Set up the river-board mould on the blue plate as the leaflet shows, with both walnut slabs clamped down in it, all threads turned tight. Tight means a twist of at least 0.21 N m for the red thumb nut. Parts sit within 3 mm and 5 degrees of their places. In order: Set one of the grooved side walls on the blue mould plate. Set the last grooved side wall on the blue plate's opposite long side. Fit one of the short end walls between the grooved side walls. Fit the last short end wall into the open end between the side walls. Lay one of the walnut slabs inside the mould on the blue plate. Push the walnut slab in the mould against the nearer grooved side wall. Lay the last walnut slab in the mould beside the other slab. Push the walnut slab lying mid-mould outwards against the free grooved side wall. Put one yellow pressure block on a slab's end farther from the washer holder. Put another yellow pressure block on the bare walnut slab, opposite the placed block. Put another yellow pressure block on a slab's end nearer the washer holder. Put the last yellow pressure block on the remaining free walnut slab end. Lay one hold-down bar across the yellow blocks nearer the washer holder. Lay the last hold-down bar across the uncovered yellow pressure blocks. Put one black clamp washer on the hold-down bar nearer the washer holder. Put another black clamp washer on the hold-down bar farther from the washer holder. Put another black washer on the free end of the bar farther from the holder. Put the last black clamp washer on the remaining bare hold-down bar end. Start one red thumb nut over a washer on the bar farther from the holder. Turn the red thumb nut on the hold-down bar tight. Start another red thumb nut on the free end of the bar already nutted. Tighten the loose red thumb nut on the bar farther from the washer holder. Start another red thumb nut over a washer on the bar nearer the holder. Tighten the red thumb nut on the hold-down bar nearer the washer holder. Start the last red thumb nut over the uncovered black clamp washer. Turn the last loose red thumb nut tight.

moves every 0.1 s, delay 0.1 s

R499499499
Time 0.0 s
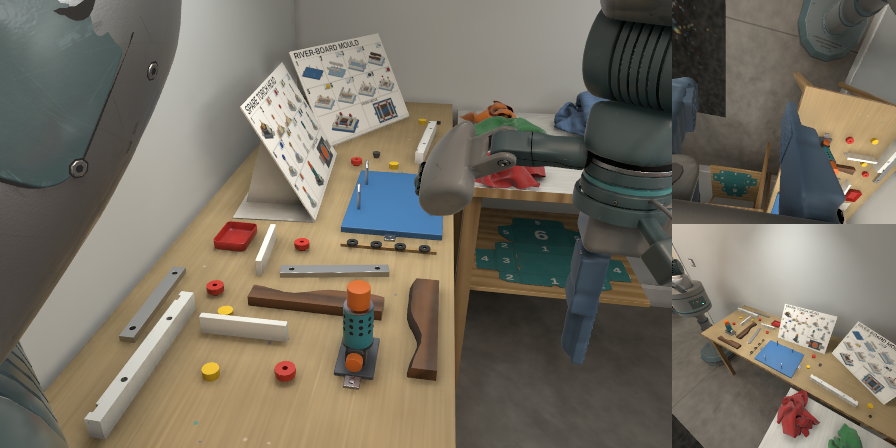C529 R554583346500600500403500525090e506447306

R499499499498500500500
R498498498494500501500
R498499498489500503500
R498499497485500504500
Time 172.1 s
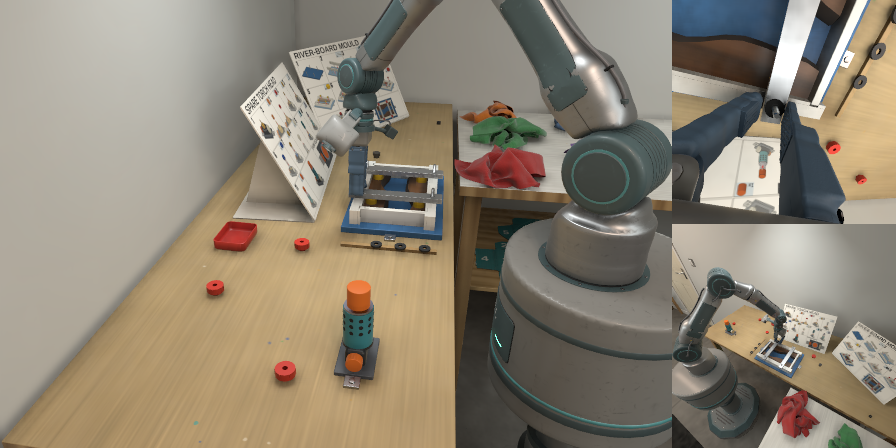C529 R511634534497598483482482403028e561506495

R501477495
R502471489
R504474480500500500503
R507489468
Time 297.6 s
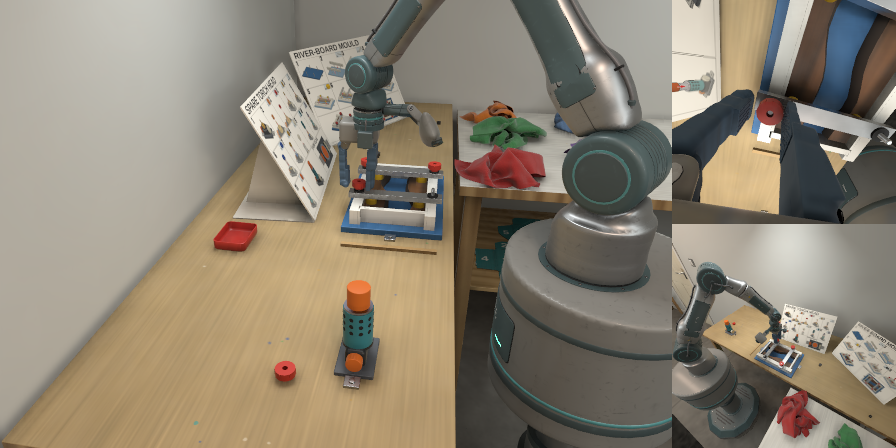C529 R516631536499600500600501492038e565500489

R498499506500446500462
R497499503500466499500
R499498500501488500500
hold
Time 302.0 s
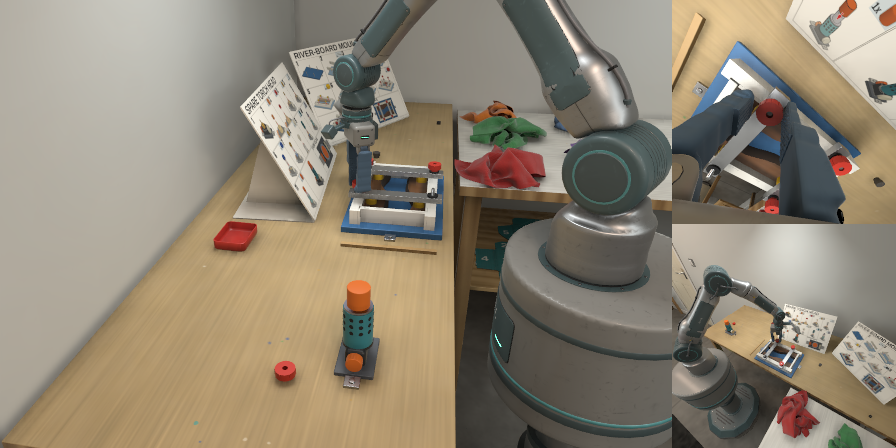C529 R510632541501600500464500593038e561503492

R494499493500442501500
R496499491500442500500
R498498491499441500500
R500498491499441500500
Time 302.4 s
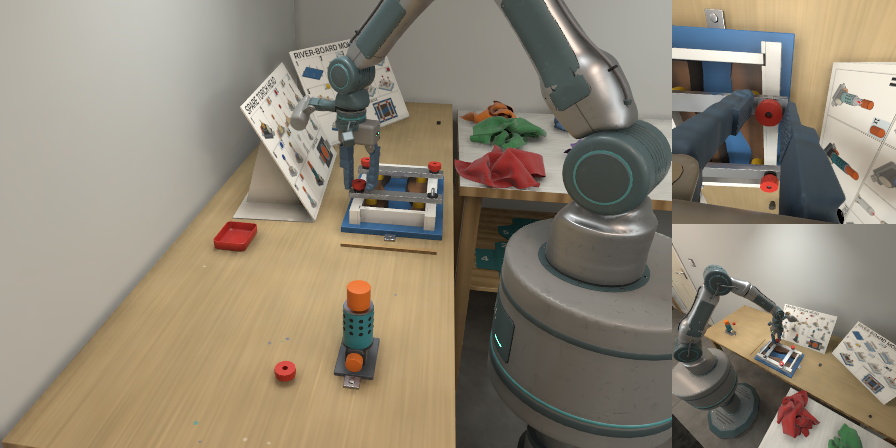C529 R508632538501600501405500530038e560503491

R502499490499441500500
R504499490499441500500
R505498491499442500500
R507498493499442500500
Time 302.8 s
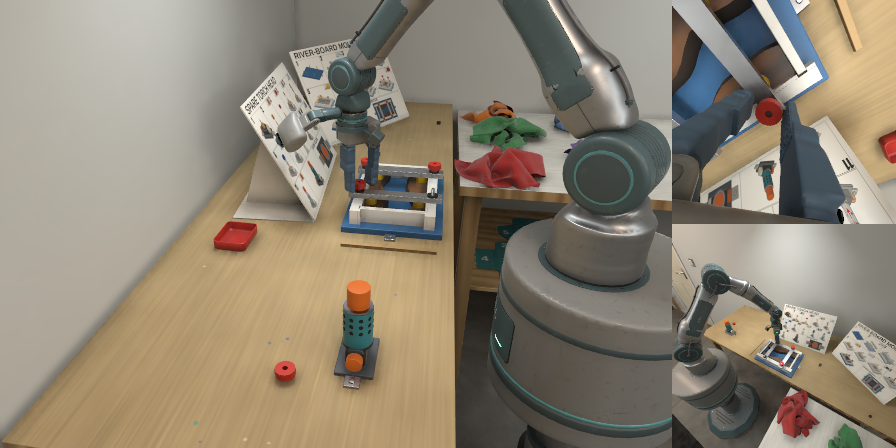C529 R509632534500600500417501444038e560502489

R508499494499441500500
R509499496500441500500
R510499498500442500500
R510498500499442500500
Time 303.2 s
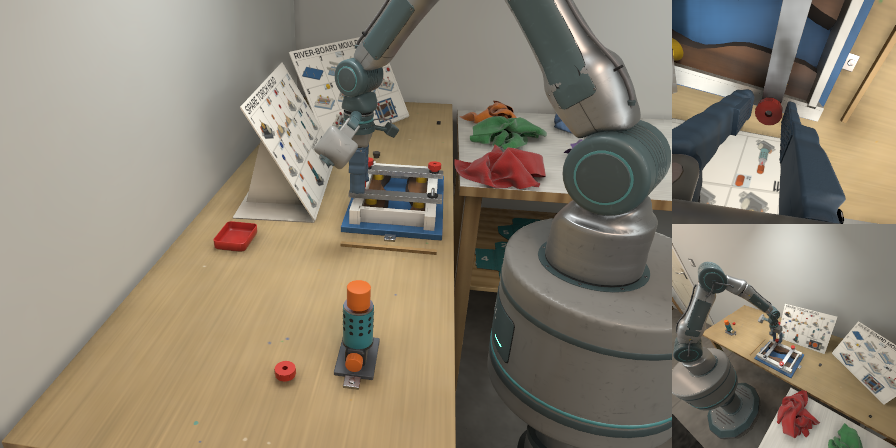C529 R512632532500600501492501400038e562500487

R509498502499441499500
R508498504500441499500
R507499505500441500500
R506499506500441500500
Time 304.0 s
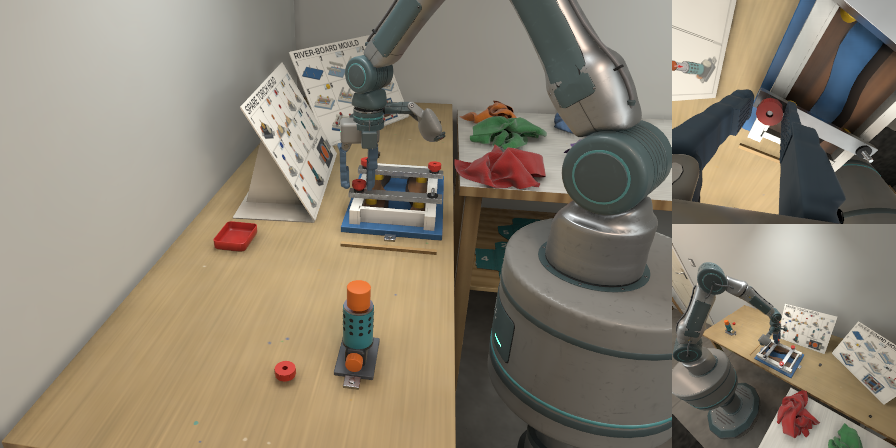C529 R516632537500600500599500514038e565500490

R498499503500466500500
hold
R501498498501499500500
R501498498500504500500
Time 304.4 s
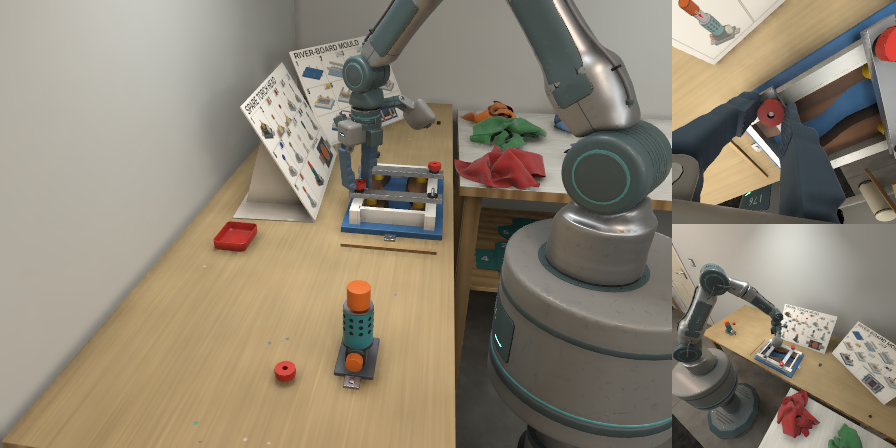C529 R515632539500600500585500553030e564501491

R502498495500525500500
R503498492501548500500
R502498491501557500500
R500499490500559501500
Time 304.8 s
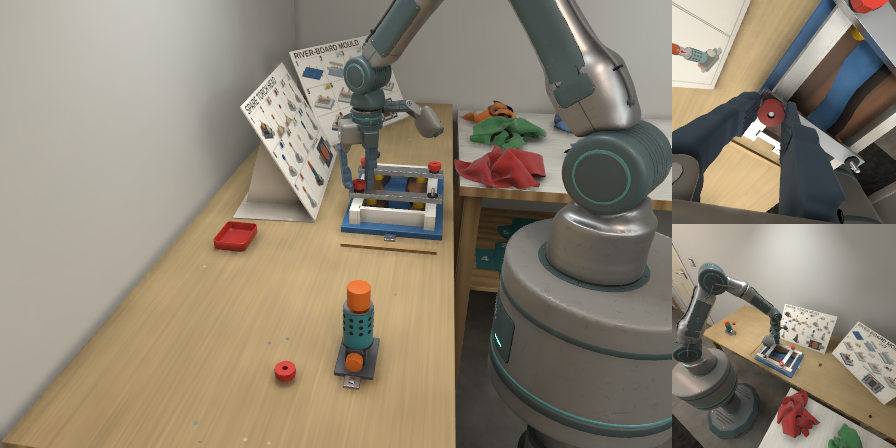C529 R516632537500600501600500508030e564501490

R498498491499559501500
R497498491499559501500
R495498492500559501500
R494498494500559502500
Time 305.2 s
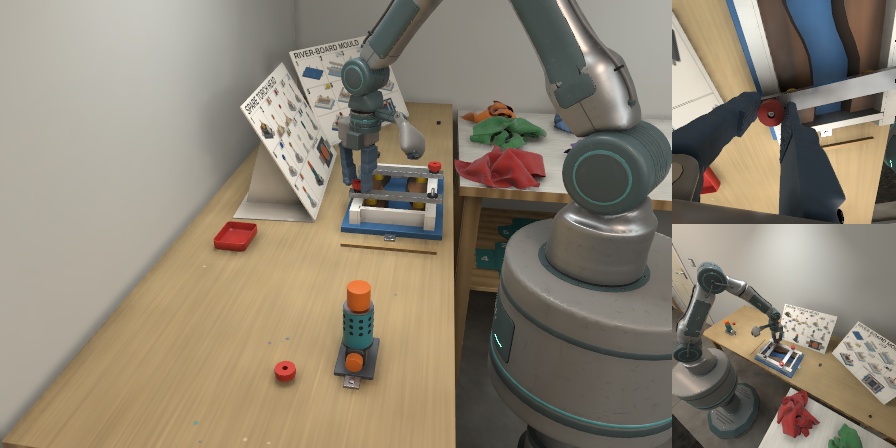C529 R515632534501600501568500427030e564500488

R493498495500559502500
R492498497501559501500
R492498499501559501500
R492498501501559501500
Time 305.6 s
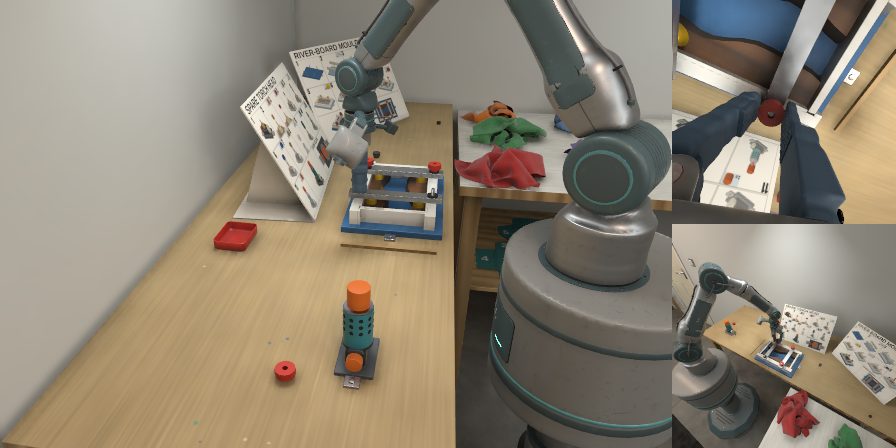C529 R512632533501600499485500401030e562501488

R493498503502558501500
R494498504502558501500
R496498506502559501500
R497498507502559500500
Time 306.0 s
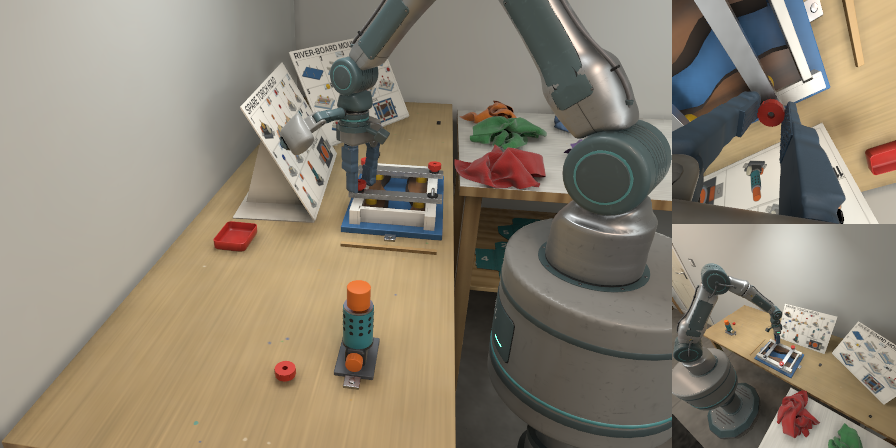C529 R509632534500600499413500450030e561502489

R499498507502558500500
R501498507502558500500
R503499507501559499500
R505499506501559499500
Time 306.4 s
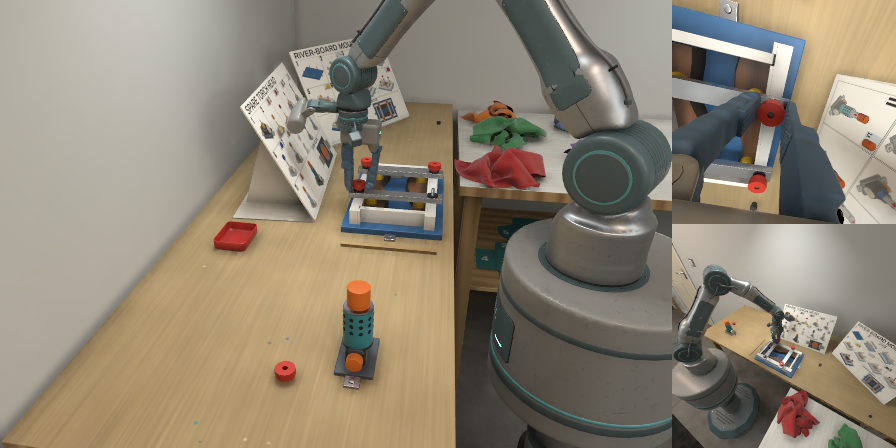C529 R509632538500600499407500536030e560503491

R506499505501559499500
R507498504501558499500
R508498502501558499500
R509498500501559499500
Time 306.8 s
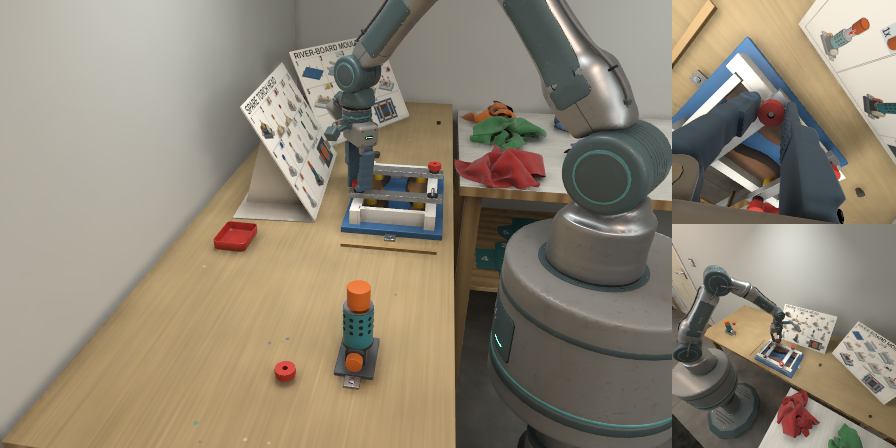C529 R511632540499600500470500595030e561503492

R509499498500559500500
R508499497500555500510
R506498497500534499508
hold
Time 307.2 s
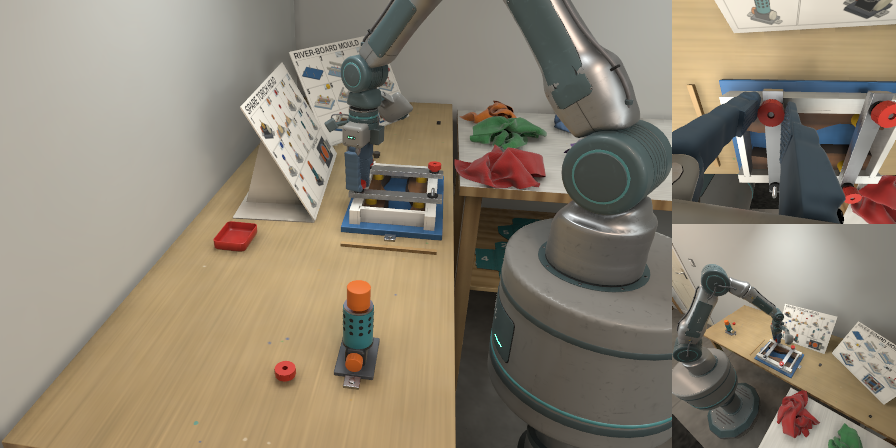C529 R514632540499600500550500586031e563502492

hold
hold
R500499498500500500500
hold
hold
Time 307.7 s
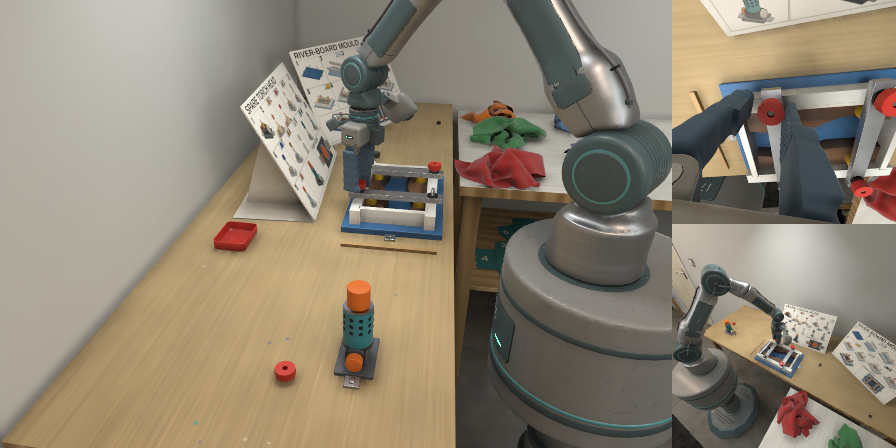C529 R514632540500600500553500585038e563502492

R497499501500476500500
R494499503500452500500
R493499502500443500500
R493498499500443500500
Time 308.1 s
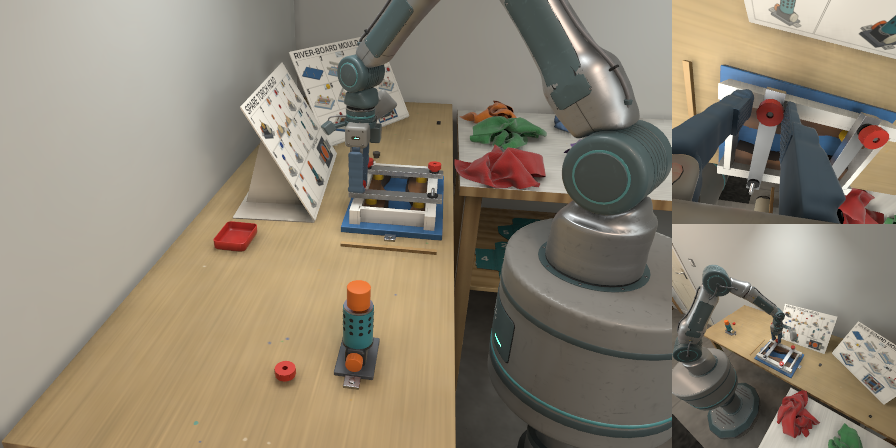C529 R512632541500600500510500599038e562503492

R493498496500443500500
R494498495500444501500
R494499494500444501500
R495499492500443500500
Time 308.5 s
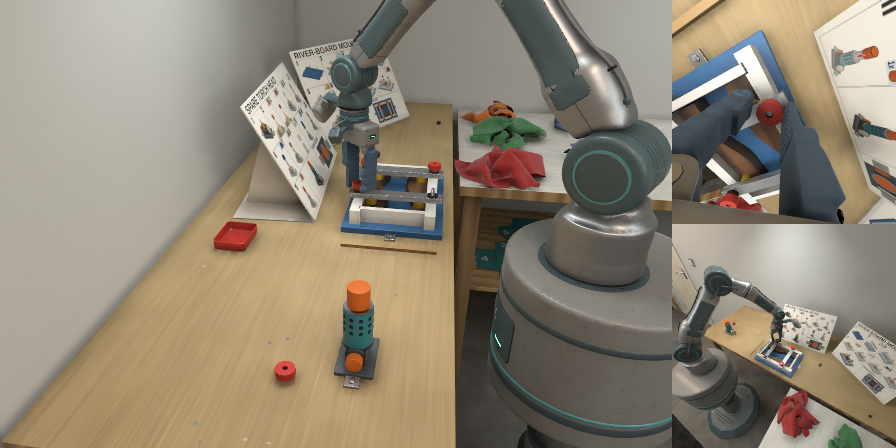C529 R509632540500600500431500572038e561504492

R497499491499443500500
R500498491499444500500
R502498491499444500500
R503498491500444500500
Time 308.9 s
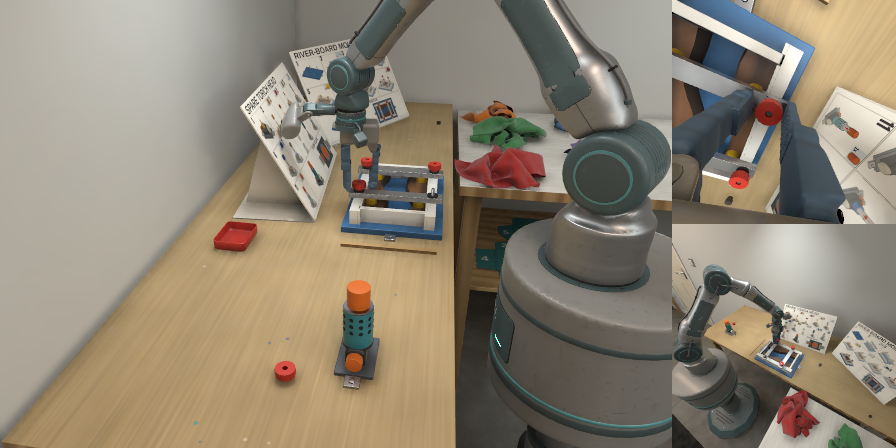C529 R508632536501600500400501494038e560503490

R504499491500444500500
R506499492499444500500
R507499493499443500500
R508498495499443500500
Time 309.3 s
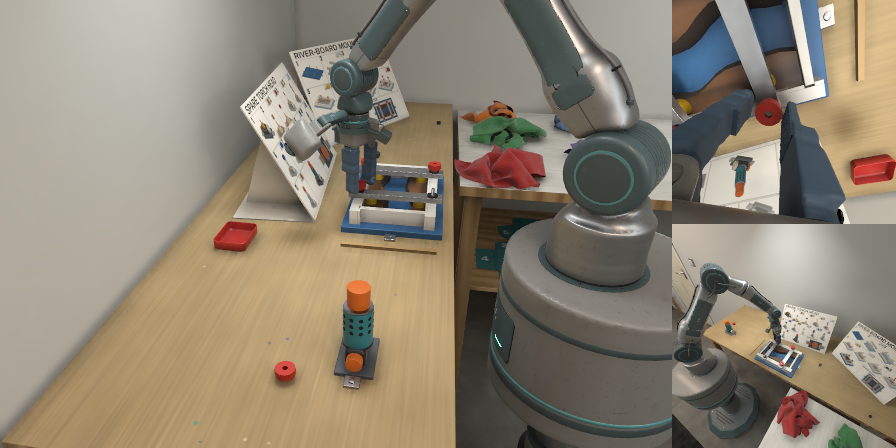C529 R510632533500600501439501421038e561502488

R509498497499444500500
R510498499500444500500
R509499500500444499500
R509499502500444499500
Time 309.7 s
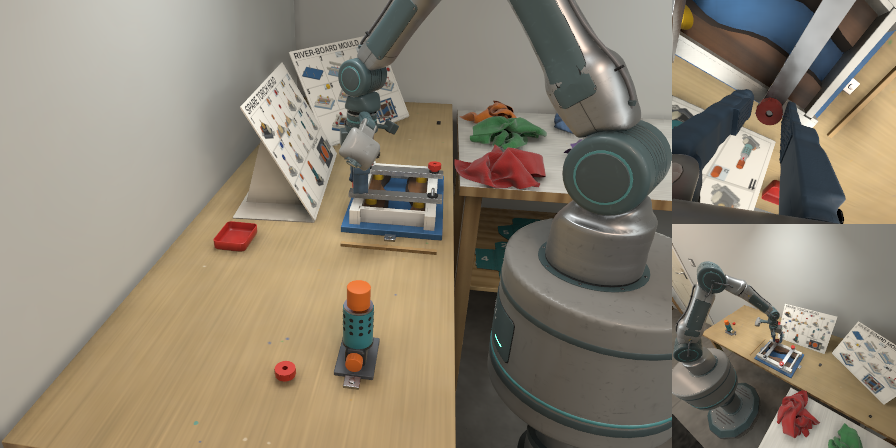C529 R513632532499600501521501402038e563500488

R508499504500443499500
R507498506500443499500
R504498506500444500500
R502499506500448500462
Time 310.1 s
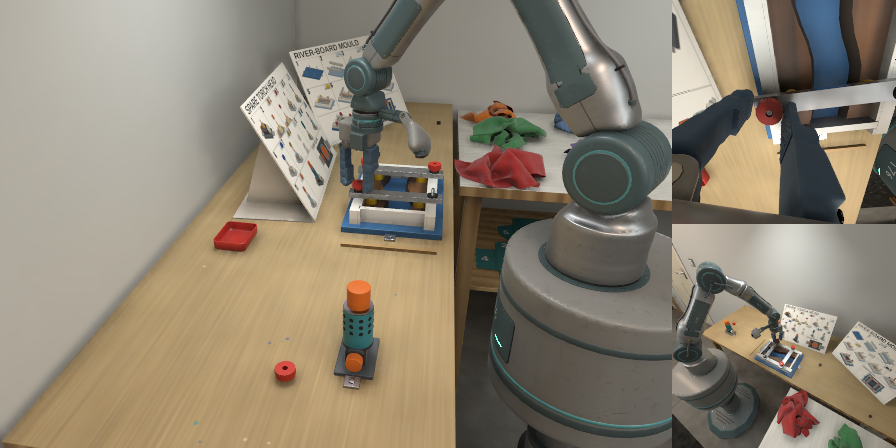C529 R516632535500600500588500452038e564500488

R501499504500467499500
hold
hold
R501499499501504500500
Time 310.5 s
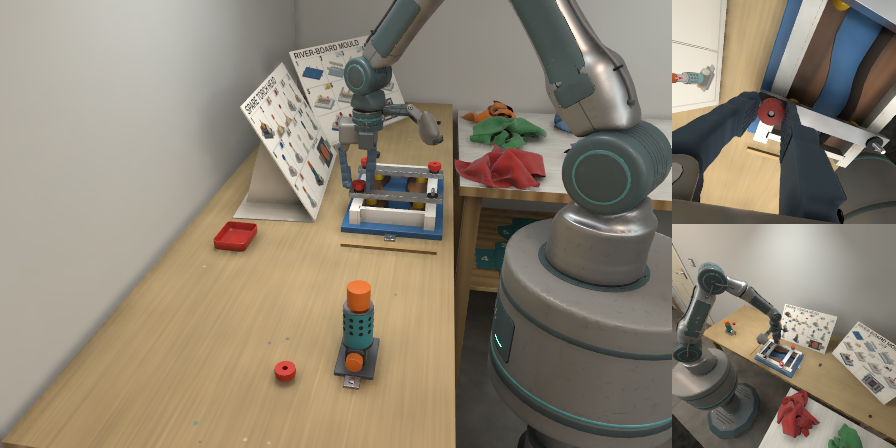C529 R516632536500600500600500490030e564500490

R500499496501523500500
R499499494500545500500
R497499493500554501500
R496499494500555501500
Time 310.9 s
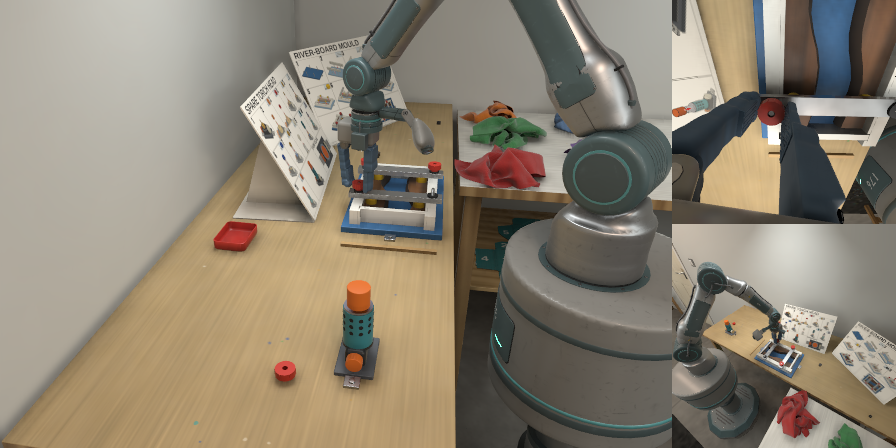C529 R515632535500600501585500448030e564500489

R495499495500555501500
R494499497500555501500
R494499499501555501500
R494499501501555501500
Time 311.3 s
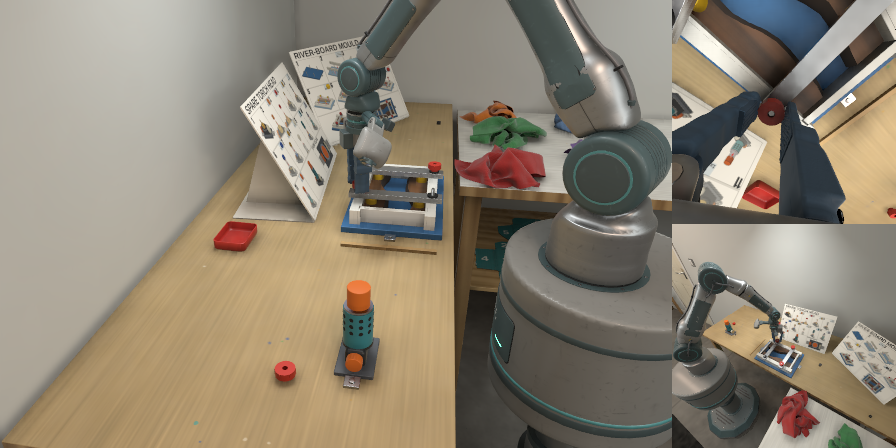C529 R513632533501600500518500402030e563500488

R495499502501555501500
R496499504501555501500
R497499504502555501500
R498499505502555500500
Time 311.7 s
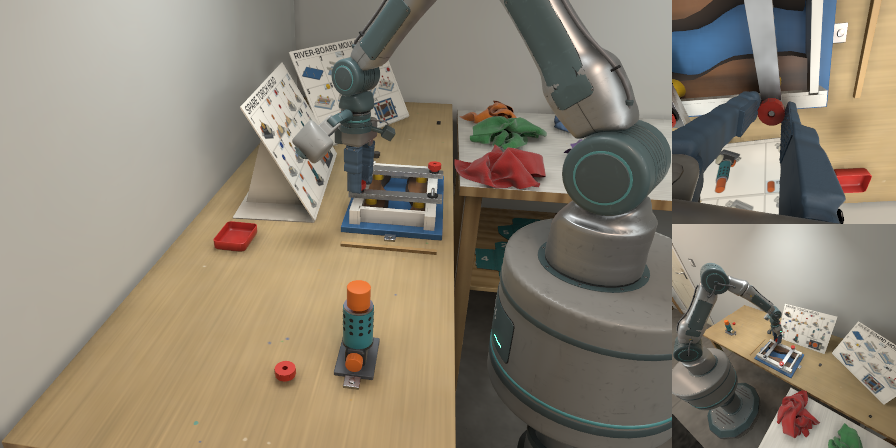C529 R510632534500600499439499421030e561502489

R500499505501555500500
R501499505501555500500
R502499505501556500500
R503499507501557499500
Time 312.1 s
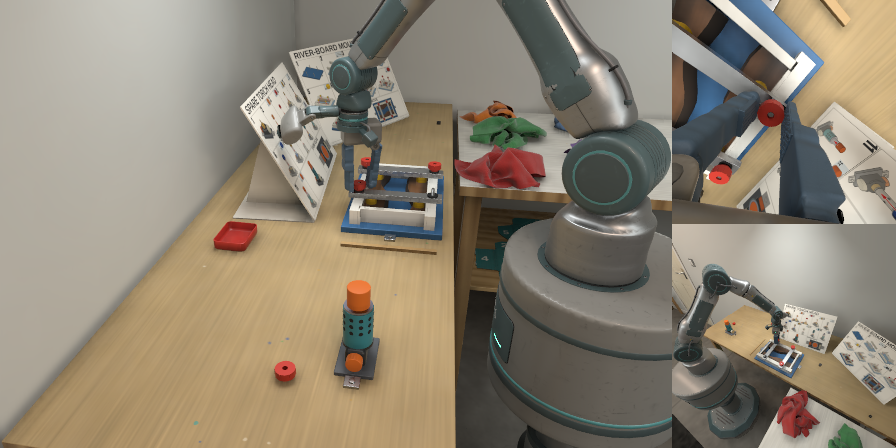C529 R508632536500600499400499491031e561503490

R505499507501556499500
R506499506501553499500
R506499502501534499500
R505499499501513499500
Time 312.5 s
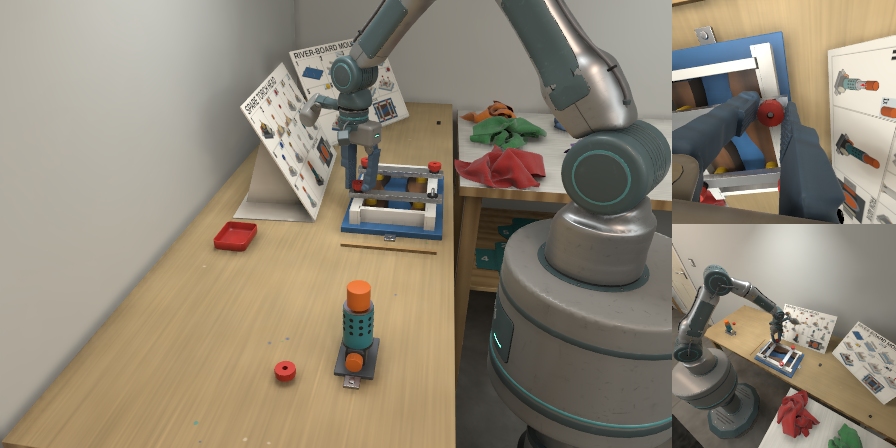C529 R509632539499600499423500563031e561503491

hold
hold
R504499499500515499500
R505499499500527499500
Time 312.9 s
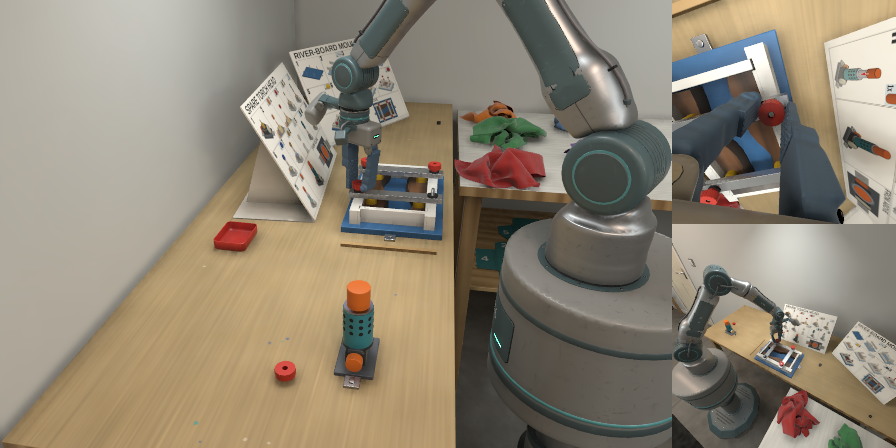C529 R509632539499600500427499569030e561503491

R505498499500521500500
R505499498
hold
hold
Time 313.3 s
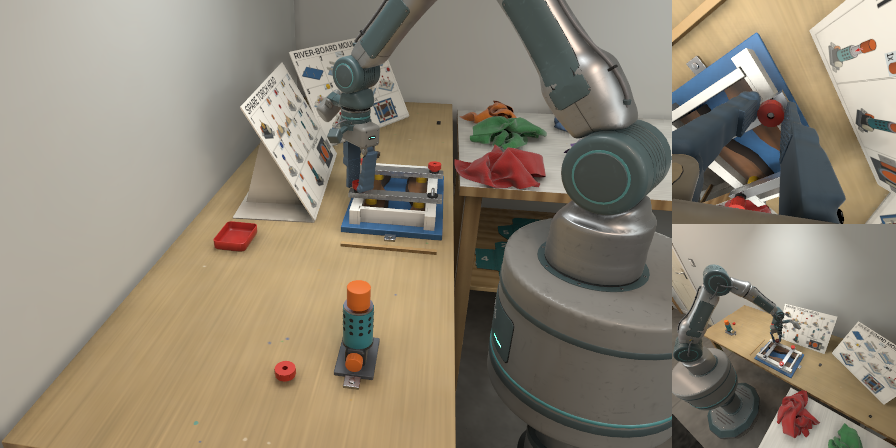C529 R510632540499600501445499583030e561503491

R504499497499501499510
hold
hold
hold
hold
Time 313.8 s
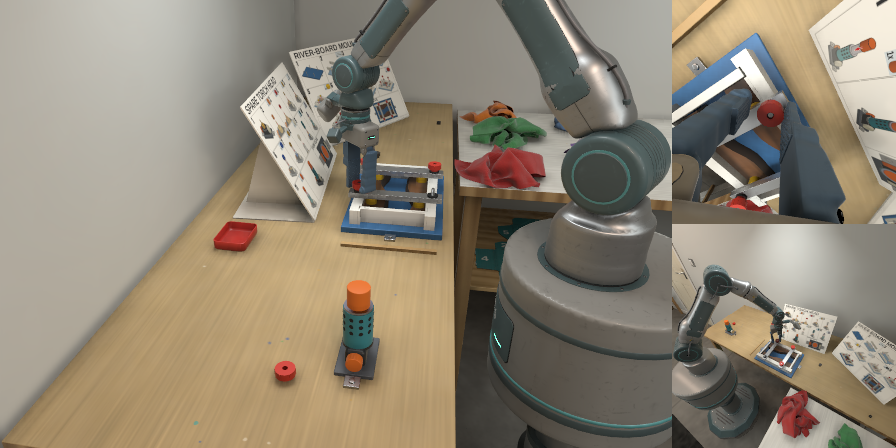C529 R510632540499600500446499584040e561503491

hold
R503492499
R501483500
R500469498500499500500
R499463494500498500500
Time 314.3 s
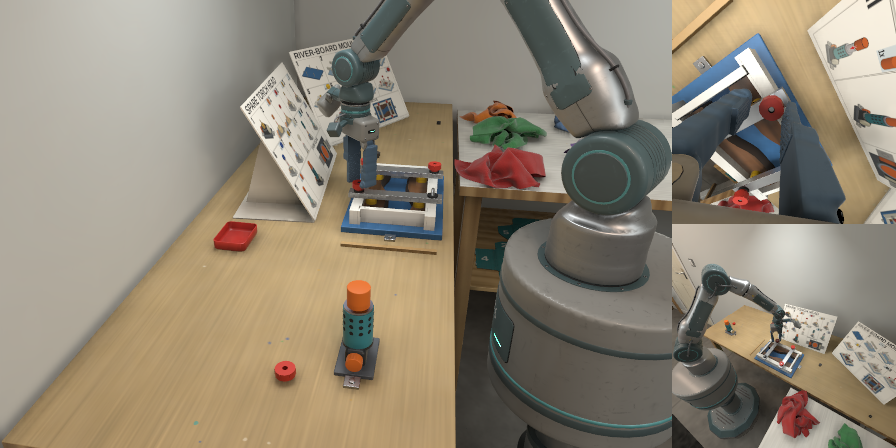C529 R510627540500600500446500584040e562502491

R496472482500493500500
R492486467500488500500
R490497455500484500500
R489502448500481500500
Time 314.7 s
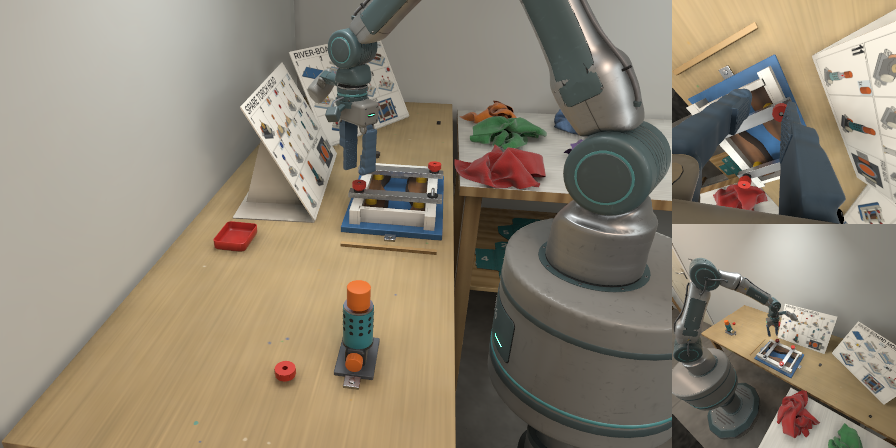C529 R507618530500600500435500576040e566496483

R489504445500480500500
R489504445499480500500
R488504445499480500500
R489504445499480500500
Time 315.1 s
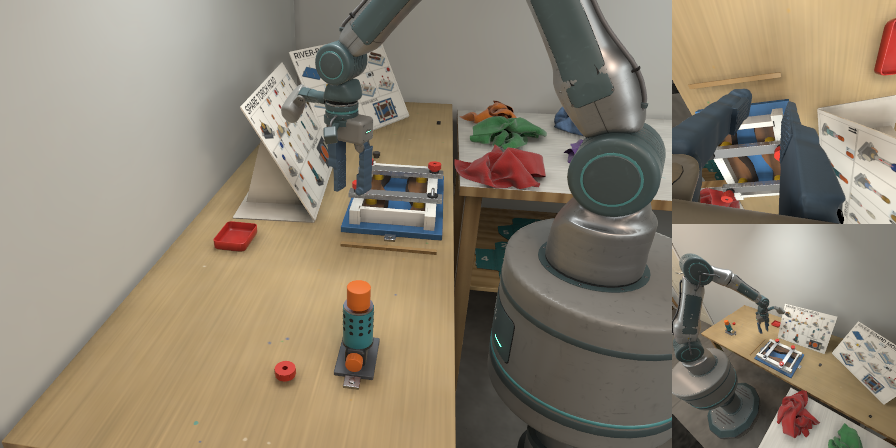C529 R502620506500600501416500553040e564493473

R489504445499480500500
R488504446499480501503
R488505445499480501500
R488504445499480500500
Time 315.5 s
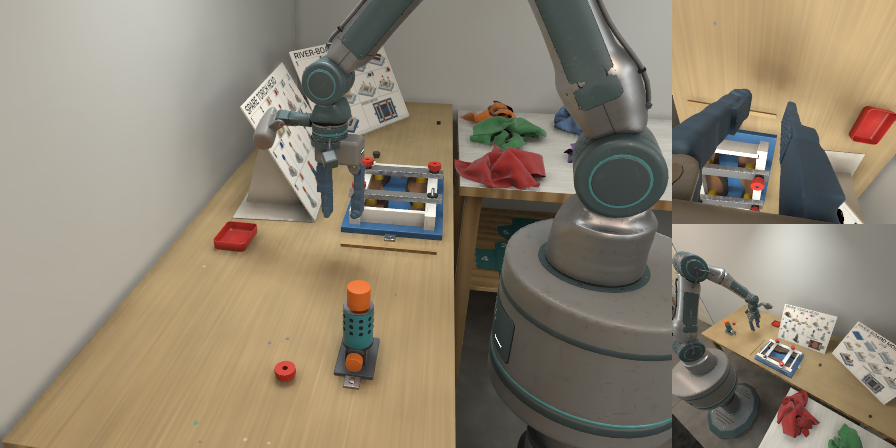C529 R497622483500600501403500525043e562492463

R489504445499480500500
R488505446499480500500
R488505446499480500500
R488505446499480500500
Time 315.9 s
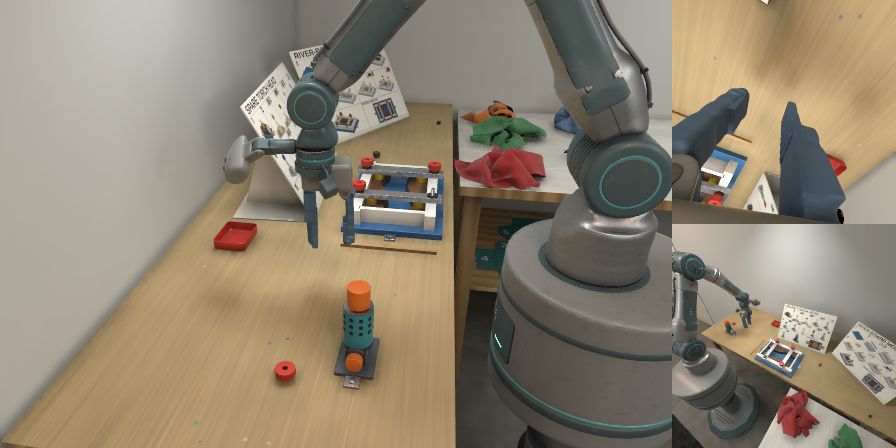C529 R491625459500600501400501495043e558493453

R488505445499480500500
R488504445499480501500
R488505446499480501500
R488505446498481500500
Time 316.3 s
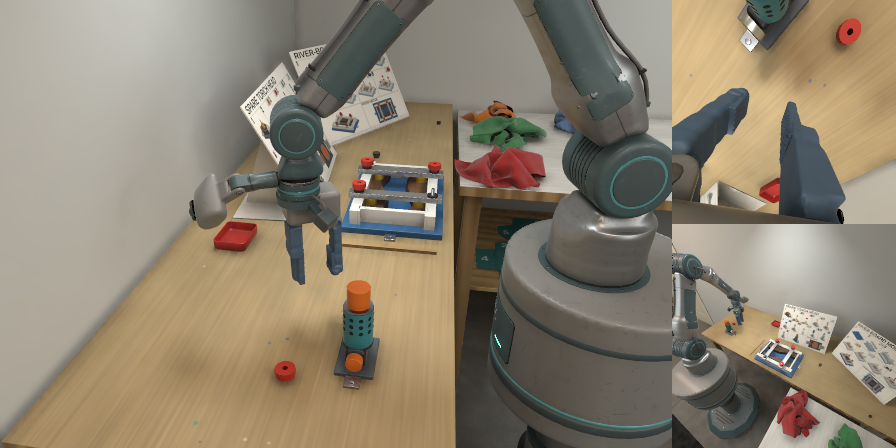C529 R486627435500600502406501465043e553496443

R488505446498481500500
R488504447499480500500
R489504451499481500500
R490504457499484500500
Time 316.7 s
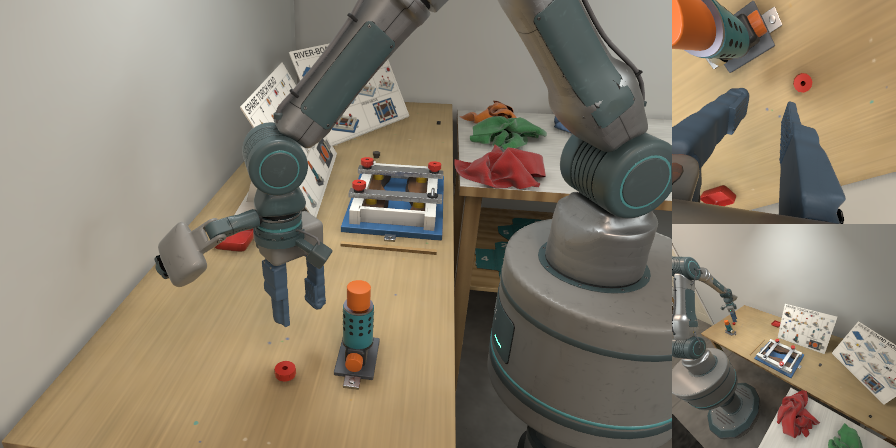C529 R480630412500600501421501439043e548500432

R494505472499490501500
R498507487499495501500
R500504497
R500501500499500500500
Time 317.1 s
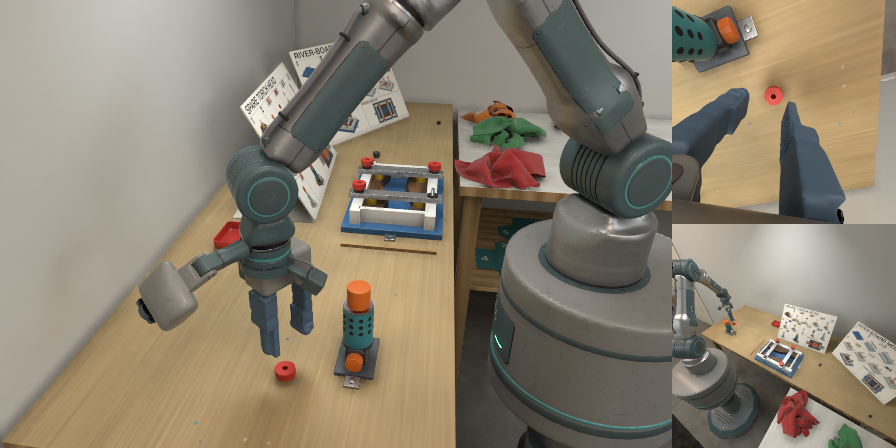C529 R478633401500600501430501429043e545505425

hold
hold
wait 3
R501499502
hold
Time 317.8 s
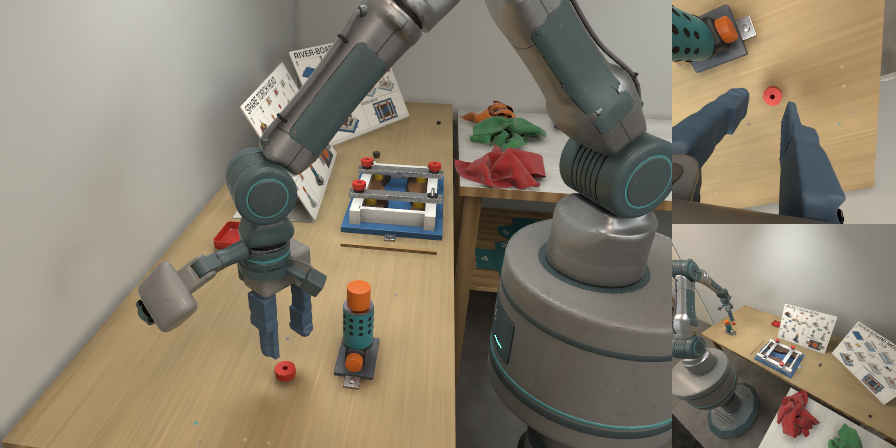C529 R478633401500600500430500429043e544505425

hold
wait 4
R502507501
R502516501
R501522501
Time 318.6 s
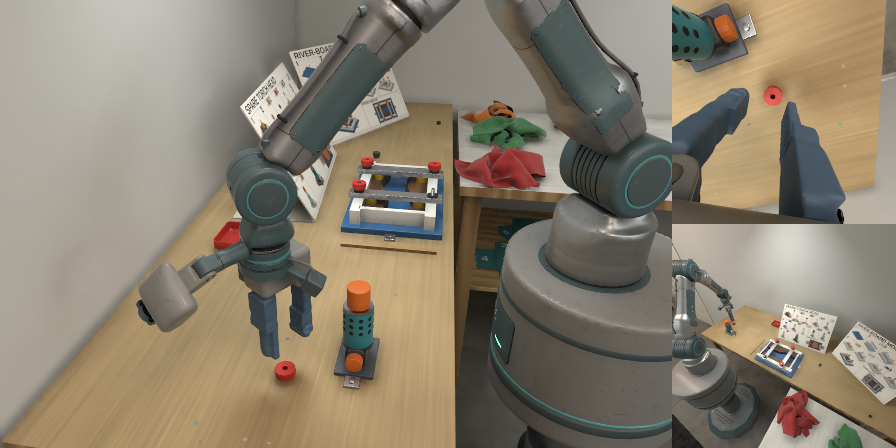C529 R478634402500600500430500429043e544505425

R501523501
R502521501
R502518501
R502512502
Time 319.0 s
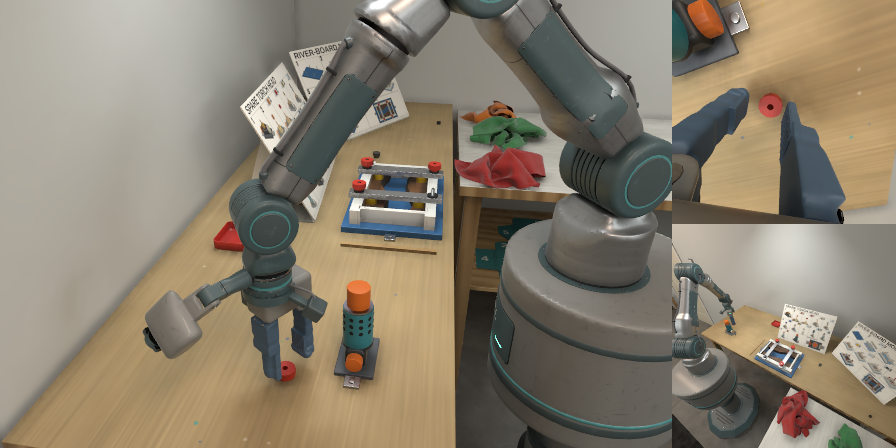C529 R478644402500600501430501429043e539510423

R503506503
hold
hold
hold
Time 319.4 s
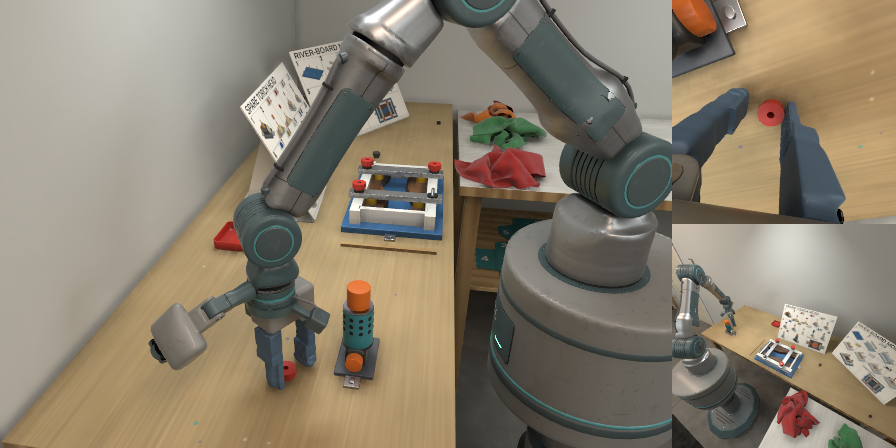C529 R479648402500600501430500429043e537512423

R501498500500500500460
R501498500500500500460
R501499501499500500460
hold
R501499501500500500470
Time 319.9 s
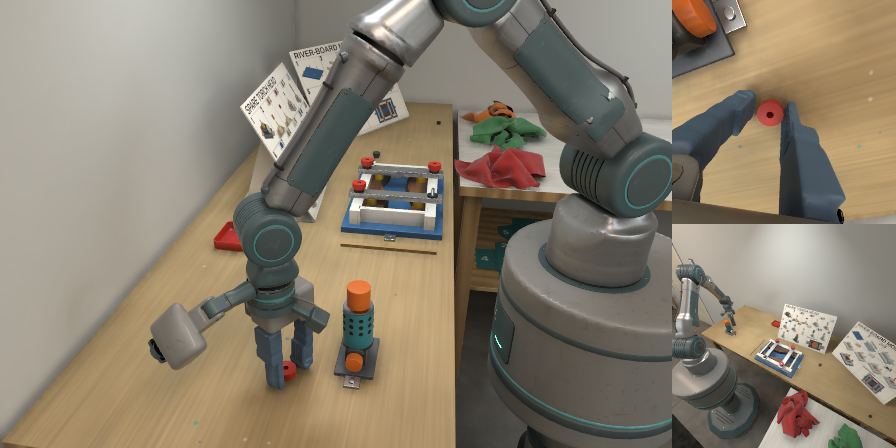C529 R479648402500600500430500429030e537512423

hold
hold
hold
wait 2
R501485502500499500500
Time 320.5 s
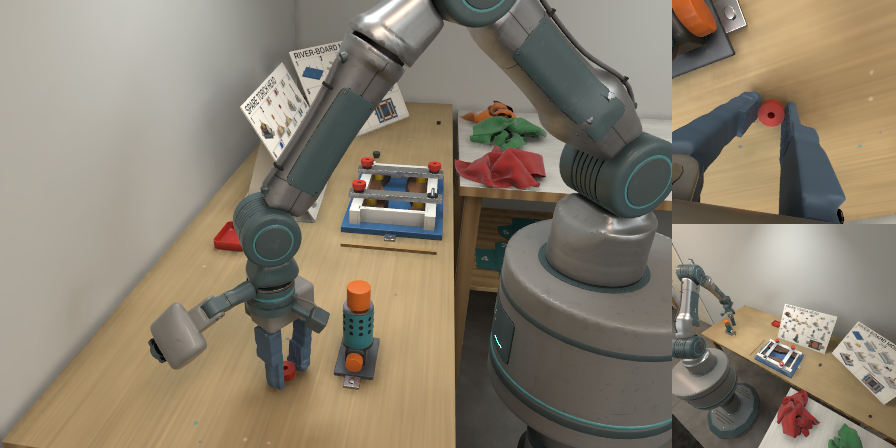C529 R479648402500600500430500429030e537512423

R503471504500498500500
R509465514500493500500
R516468525500486500500
R522478536500480500500
